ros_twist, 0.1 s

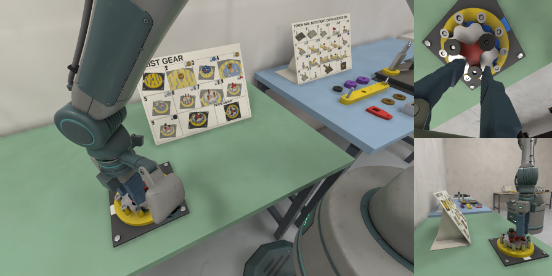R 473 358 80, 0 1 -100, -94 -34 0, 36. Camera 175 368 499, 57 -45 -69, -65 -76 -4

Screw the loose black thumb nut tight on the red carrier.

twist: {linear: {x: 0.027, y: -0.032, z: 0.000}, angular: {x: -0.01, y: 0.03, z: 2.22}}
gripper: {position: 0.036}
